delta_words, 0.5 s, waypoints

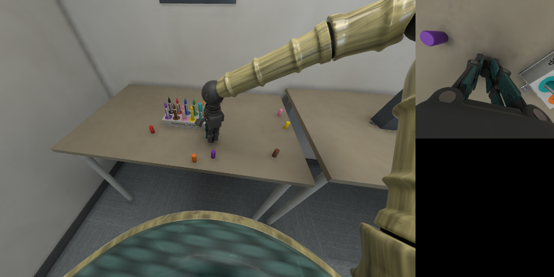R 20 483 475, 0 100 1, -36 -1 93, 17. Base. Camera 517, 0 72 69, 100 0 0

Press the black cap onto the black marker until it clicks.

R left 14 up 52 away 11 ccw 3 close 16 B500500500
